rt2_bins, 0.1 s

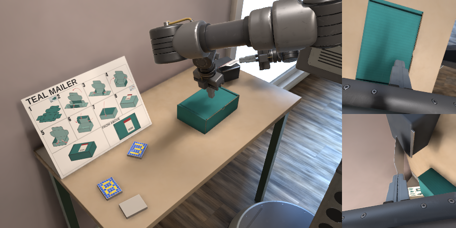R 497 -239 145, 83 50 -27, -38 14 -91, 0. L 452 69 137, -3 -30 -95, -100 4 2, 0. Camera -104 973 875, 51 -60 -62, -76 -65 0

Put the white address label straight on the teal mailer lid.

0 123 147 130 127 121 137 254 141 131 127 128 132 129 255
